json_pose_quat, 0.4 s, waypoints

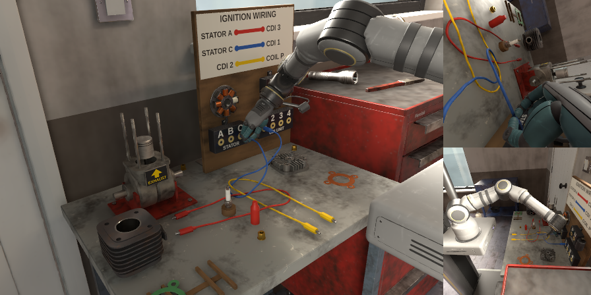R 594 71 86, 40 7 -92, -18 98 0, 0, tips 16 31 89, 16 43 91, 6 38 53. Base. Camera -74 629 440, 75 -53 -39, -59 -81 -5
{"arm": {"position": [0.594, 0.071, 0.086], "rotation": [0.205, -0.087, 0.975, 0.017], "gripper": 0.000, "thumb": [0.016, 0.031, 0.089], "index": [0.016, 0.043, 0.091], "middle": [0.006, 0.038, 0.053]}, "base": [0.000, 0.000, 0.000]}

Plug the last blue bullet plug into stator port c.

{"arm": {"position": [0.607, 0.071, 0.086], "rotation": [0.206, -0.087, 0.974, 0.017], "thumb": [0.018, 0.049, 0.078], "index": [0.020, 0.026, 0.077], "middle": [0.006, 0.037, 0.053]}}
